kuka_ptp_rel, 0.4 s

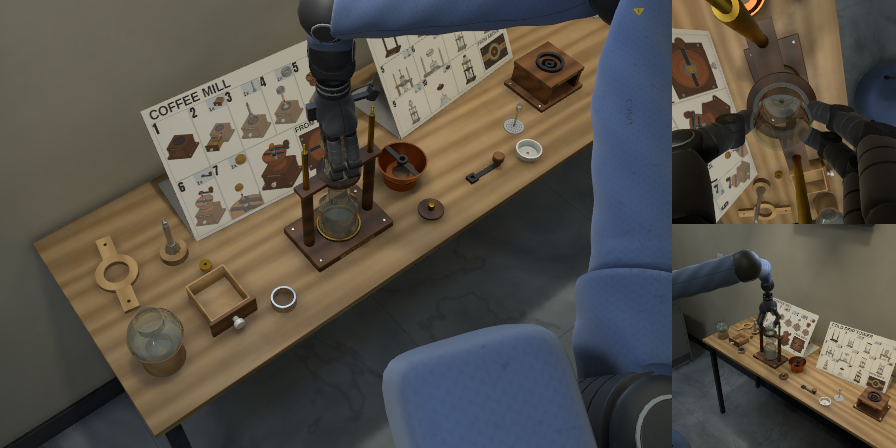R joints 115 48 -127 98 -72 13 -25, 783 -419 1017, -2 -2 -100, -95 32 1, 47, tips 0 -40 176, 15 32 178, -15 28 178. Torso joints 752. Base. Camera 51 143 2059, 47 -36 -81, -61 -79 0

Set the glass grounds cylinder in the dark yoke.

PTP_REL {A1 -0.49, A2 0.06, A3 -0.02, A4 -0.05, A5 0.34, A6 -0.35, A7 -0.01}
GRIP(32.5)
SET_thumb({thumb_x 0.0, thumb_y -7.1, thumb_z 2.0})
SET_index({index_x 0.0, index_y 5.5, index_z 1.5})
SET_middle({middle_x 0.0, middle_y 6.1, middle_z 1.9})
